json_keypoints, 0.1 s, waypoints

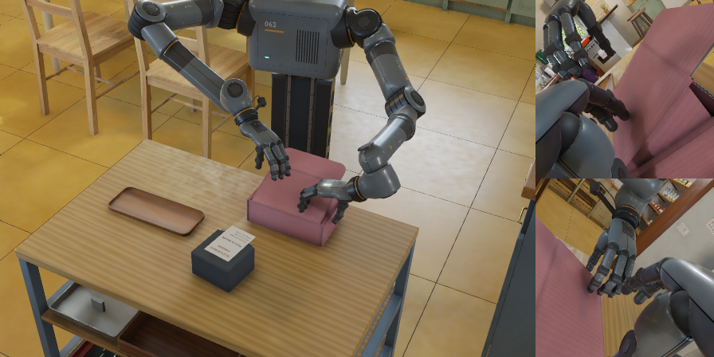R 566 44 166, 24 18 -95, 55 78 29, 90, tips 16 -7 124, 28 100 125, 6 100 125, -17 100 121. L 619 194 94, -1 -28 -96, 22 94 -28, 71, tips 17 -3 123, 28 -92 125, 6 -90 125, -16 -90 121. Base. Camera 2045 381 1278, -78 -18 -60, -24 97 2
{"right": {"points": [537.1, 21.6, 280.5, 535.4, 0.7, 150.3, 596.1, 86.5, 181.9], "thumb": [16.4, -6.6, 123.8], "index": [28.4, 99.7, 124.7], "middle": [5.6, 99.6, 124.7], "ring": [-17.4, 100.3, 121.2]}, "left": {"points": [620.5, 228.2, 209.2, 629.0, 236.8, 81.5, 609.1, 151.6, 106.8], "thumb": [16.8, -3.4, 123.3], "index": [27.7, -92.4, 124.9], "middle": [5.6, -89.7, 124.6], "ring": [-16.5, -90.2, 121.1]}, "base": [0.0, 0.0, 0.000]}

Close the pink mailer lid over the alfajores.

{"right": {"points": [496.6, 67.8, 304.4, 494.3, 51.2, 173.6, 582.7, 103.9, 211.2], "thumb": [16.5, -7.3, 123.8], "index": [28.1, 98.9, 125.2], "middle": [5.6, 99.9, 124.7], "ring": [-17.5, 100.4, 120.5]}, "left": {"points": [620.6, 228.6, 208.2, 628.8, 235.0, 80.6, 609.9, 151.8, 106.4], "thumb": [16.9, -3.3, 123.1], "index": [27.7, -88.2, 124.7], "middle": [5.6, -89.9, 124.6], "ring": [-16.9, -90.4, 121.1]}, "base": [-0.1, 0.0, 0.000]}
